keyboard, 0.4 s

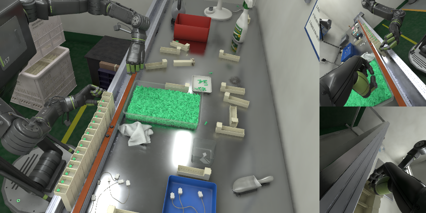R -188 782 849, 99 -3 -14, 14 1 99, 0, tips 15 40 124, 23 53 125, 7 52 125, -10 43 56, -22 42 51. L -91 730 971, 0 100 0, 18 0 98, 0, tips 18 -38 106, 19 -55 108, 6 -44 66, -10 -42 59, -22 -40 54. Base. Camera 870, 3 69 72, 100 -4 0

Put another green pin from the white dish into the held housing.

R> f5 s1
